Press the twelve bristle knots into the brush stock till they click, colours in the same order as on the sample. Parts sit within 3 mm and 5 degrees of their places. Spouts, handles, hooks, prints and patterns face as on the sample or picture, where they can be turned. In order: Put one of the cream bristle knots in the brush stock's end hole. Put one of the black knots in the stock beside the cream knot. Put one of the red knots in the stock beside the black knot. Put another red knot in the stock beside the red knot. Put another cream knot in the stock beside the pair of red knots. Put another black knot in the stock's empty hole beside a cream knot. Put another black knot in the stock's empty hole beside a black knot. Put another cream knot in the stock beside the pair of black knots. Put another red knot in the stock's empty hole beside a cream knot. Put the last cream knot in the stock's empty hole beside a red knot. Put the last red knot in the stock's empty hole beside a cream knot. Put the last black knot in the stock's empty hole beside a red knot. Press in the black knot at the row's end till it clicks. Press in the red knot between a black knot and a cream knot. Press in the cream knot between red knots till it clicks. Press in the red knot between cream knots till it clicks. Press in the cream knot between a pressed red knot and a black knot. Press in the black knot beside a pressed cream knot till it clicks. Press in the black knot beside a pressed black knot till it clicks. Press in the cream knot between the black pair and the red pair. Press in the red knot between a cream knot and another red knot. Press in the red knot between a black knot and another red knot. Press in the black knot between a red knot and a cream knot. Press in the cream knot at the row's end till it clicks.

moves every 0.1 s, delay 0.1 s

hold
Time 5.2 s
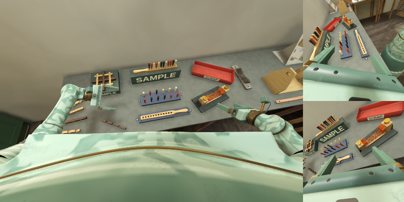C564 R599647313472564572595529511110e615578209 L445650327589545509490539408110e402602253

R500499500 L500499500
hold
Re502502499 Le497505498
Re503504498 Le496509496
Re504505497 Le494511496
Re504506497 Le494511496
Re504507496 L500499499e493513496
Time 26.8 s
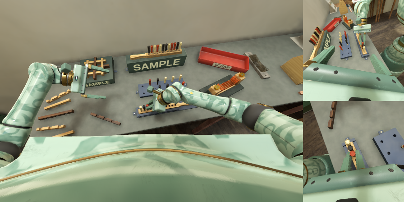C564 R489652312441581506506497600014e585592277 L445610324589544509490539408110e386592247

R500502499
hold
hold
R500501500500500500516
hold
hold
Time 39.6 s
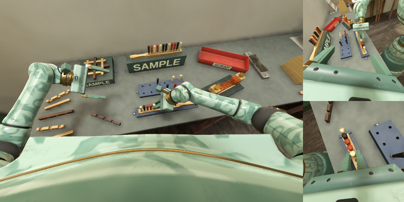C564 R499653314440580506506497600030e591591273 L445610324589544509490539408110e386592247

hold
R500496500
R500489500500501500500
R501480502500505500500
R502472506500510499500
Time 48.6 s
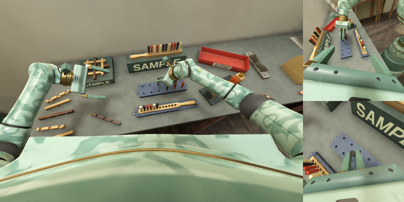C564 R506644351447580528543496590014e583588283 L445610324589544509490539408110e386592247

R502495452500486500500
R502498452500486500500
R502500453499486500500
R502502455499486500500
R502507462499487501500
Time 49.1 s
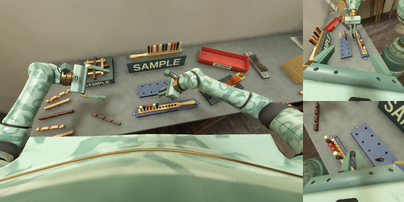C564 R507642327442580515520496598014e595587275 L445610324589544509490539408110e385592247

R501511475499489501500
R501513487499493500500
R500510495
R500506498500499500500
hold
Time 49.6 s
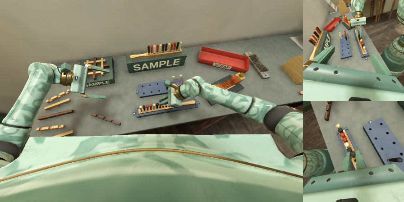C564 R508647317440580506506497600014e598587272 L445610324589544509490539408110e385592247

R500500500
hold
hold
R500501497
R500504495
R500507495
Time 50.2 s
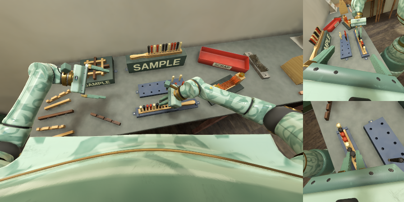C564 R508648316440580506506497600014e598587272 L445610324589544509490539408110e385592247

R500508498
R500509500
R500510500
hold
hold
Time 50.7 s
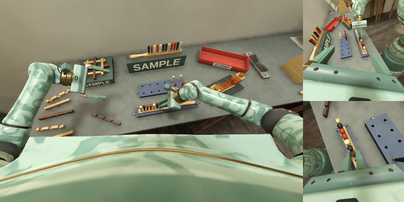C564 R508652316440580506506497600014e597589271 L445610324589544509490539408110e385592247

hold
R500501500500500500516
hold
hold
hold
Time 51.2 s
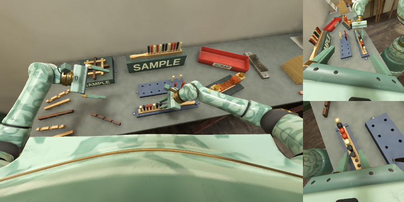C564 R508653316440580506506497600030e597589271 L445610324589544509490539408110e385592247

R500498500
R500492500
R501485501500501500500
R502476504500504500500
R505473509500507500500
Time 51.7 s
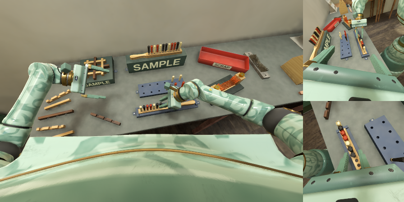C564 R508649316440580507507497600030e598588271 L445610324589544509490539408110e385592247

R511479523500509500500
R517489538500509500500
R520497545500509500500
R521500546500509500500
R522501546500509500500
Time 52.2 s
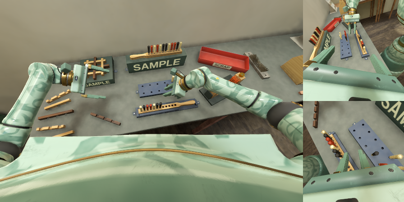C564 R515642332442580516523497597030e600584274 L445610324589544509490539408110e385592247

R522502546500508500500
R522504546501508499500
R522506546501509499500
R521510544501509500500
R518515539500509500500
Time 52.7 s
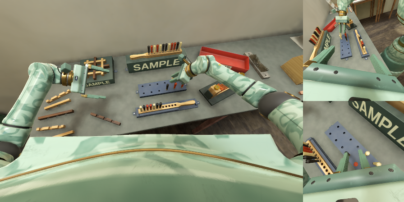C564 R527644357445580524537497593030e594582282 L445610324589544509490539408110e385592247

R512521525500508499500
R504525509501506499500
R501521500501504499500
R500513499
R500506500
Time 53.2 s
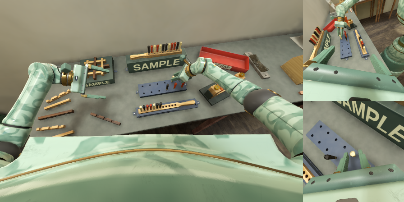C564 R531654365449580530547497588030e585584286 L445610324589544509490539408110e385592247

R500502500500500500500
hold
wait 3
R500500499500500500482
hold
hold
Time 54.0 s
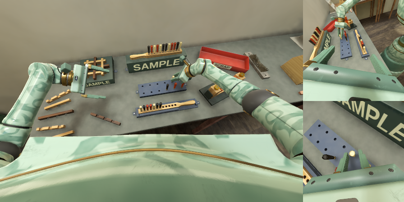C564 R531655365449580530547497588030e584585286 L445610324589544509490539408110e385592247

R500499500
R500495500500499500500
R500489500500497500500
R500480499500495500500
R500471498500494500500
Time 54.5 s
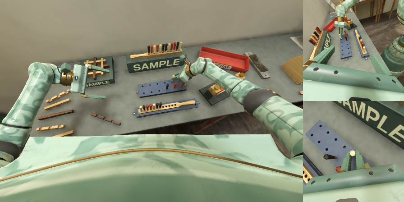C564 R531653365448580529546497589014e585584286 L445610324589544509490539408110e385592247

R496465490500492500500
R492463479500492500500e523491493
R488470467500492500500
R485480459500491501500
R483491454499491501500
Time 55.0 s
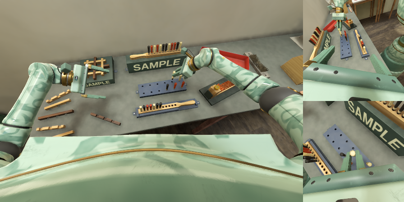C564 R528637358445580523534496594014e595579284 L445610324589544509490539408110e385592247

R482499452499491500500
R481506451499491500500
R481511452499492500500
R483514455500492501500
R485516458500491501500
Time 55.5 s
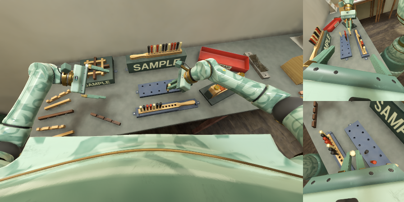C564 R519637333442581514519497598014e602581276 L445610324589544509490539408110e385592247

R487518465499492500500
R491519477499493500500
R495517488500495500500
R498512495
R500506499
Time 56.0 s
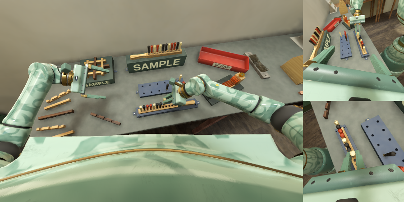C564 R513646318441580506506497600014e601585271 L445610324589544509490539408110e386592247

R501502500
hold
hold
R500502497
R500504494
R500507495
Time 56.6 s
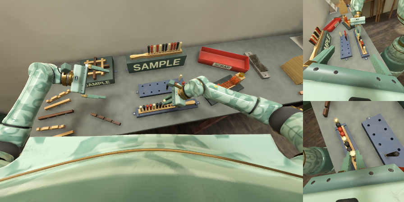C564 R513648318441580506506497600014e601586271 L445610324589544509490539408110e385592247

R500508498
R500509499
R500509499
R500506499
R500502500
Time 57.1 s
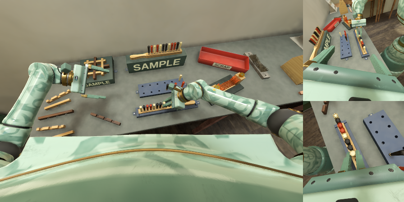C564 R513652316441580506506497600014e600587270 L445610324589544509490539408110e385592247

hold
hold
R500501500500500500516
hold
hold
hold
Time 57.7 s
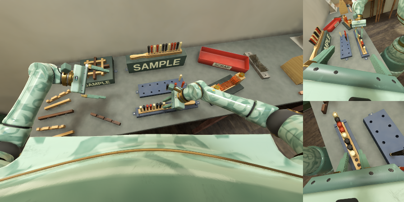C564 R513653316440580506506497600030e600587270 L445610324589544509490539408110e385592247

R501496500
R501489500500501500500
R501481501500504500500
R502473504500508499500
R508474513500511499500
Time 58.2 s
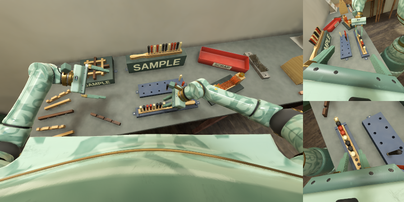C564 R513648317441580508510497599030e601586269 L445610324589544509490539408110e385592247

R516483528500512500500
R522494538499512500500
R524499542499512500500
R524502542500512499500
R524505541500512499500
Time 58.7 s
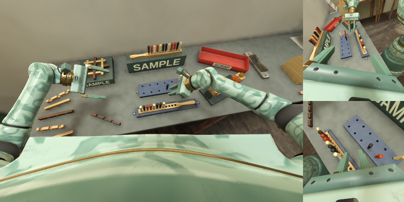C564 R523642333445581520531498595030e604583271 L445610324589544509490539408110e385592247

R523509540501512499500
R522514538501512500500
R517520528500511499500
R508524514500509499500
R502523503501506499500
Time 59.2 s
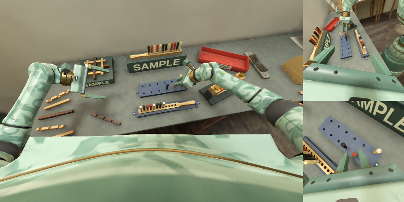C564 R533649351451582530549498587030e598584276 L445610324589544509490539408110e385592247

R500516499501503500500
R500509499
hold
hold
hold
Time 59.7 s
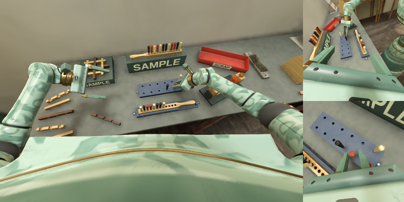C564 R533656352452581533553497585030e595587275 L445610324589544509490539408110e385592247

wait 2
R500500500500500500482
hold
R500499499
hold
R500496500500499500500
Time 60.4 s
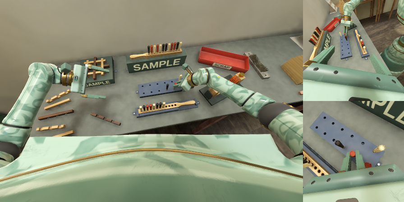C564 R533656352452581533553497585014e595587275 L445610324589544509490539408110e385592247

R500489500500496500500
R497483497500493500500
R490478491500489500500
R483479481500487500500
R478481470500487500500
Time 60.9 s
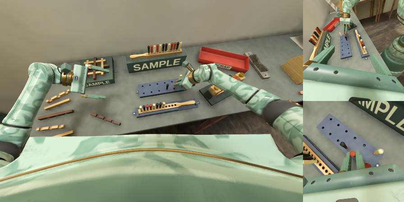C564 R532649350449581528544497590014e598584276 L445610324589544509490539408110e385592247

R477486460499487500500
R479490456499486500500e509500490
R482495455500486500500
R485499456500486500500
R489505462499487500500
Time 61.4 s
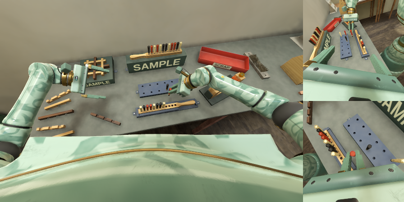C564 R521643331444582515522496598014e603583273 L445610324589544509490539408110e385592247

R493511475499489500500
R496514486500493500500
R498511494
R500506498500499500500
hold
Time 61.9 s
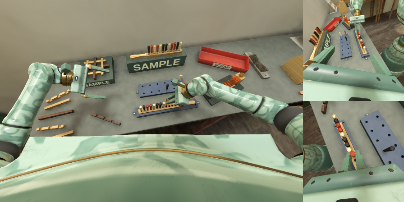C564 R517647319443582506506497600014e603584270 L445610324589544509490539408110e386592247

hold
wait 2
R500502498
R500504496
R500507496
R500508498
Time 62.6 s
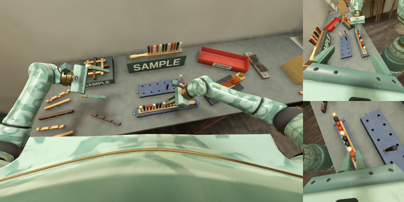C564 R517649318443582506506497600014e603585270 L445610324589544509490539408110e385592247

R500509499
R500509499
R500506499
hold
hold
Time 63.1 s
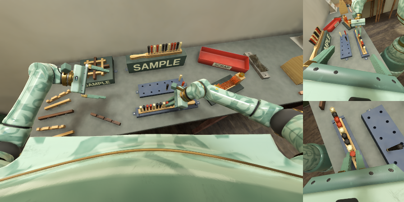C564 R517653317443582506506497600014e602586269 L445610324589544509490539408110e385592247

R501501500500500500516
hold
hold
hold
R500495500
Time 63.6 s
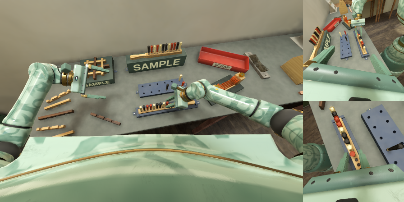C564 R518653317443582506506497600030e602586269 L445610324589544509490539408110e385592247

R500488500500501500500
R501479502500505500500
R502471506500510501500
R508472516500513501500
R516481531500514501500
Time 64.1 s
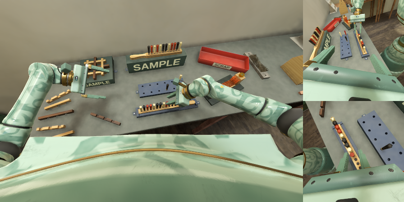C564 R518644319443581511515497599030e605584269 L445610324589544509490539408110e386592247

R522490543500514500500
R525496548500515500500
R525499547501515501500
R525501546501514501500
R524503547501514500500
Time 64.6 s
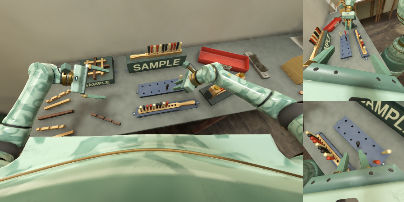C564 R530640342447581526541497591030e605581272 L445610324589544509490539408110e386592247

R524506547501515500500
R523510546501515500500
R523516543500514500500
R518522533501513500500
R509527516501512500500
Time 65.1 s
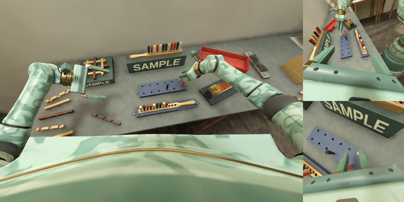C564 R542646366455580538562498578030e597582279 L445610324589544509490539408110e385592247

R503526504501508500500
R500518499
R500510499
hold
hold
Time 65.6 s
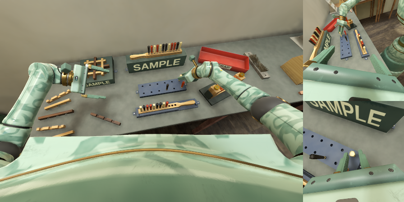C564 R544655368458580543569497572030e590586280 L445610324589544509490539408110e385592247

hold
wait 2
R500500500500501500482
hold
hold
R500499499
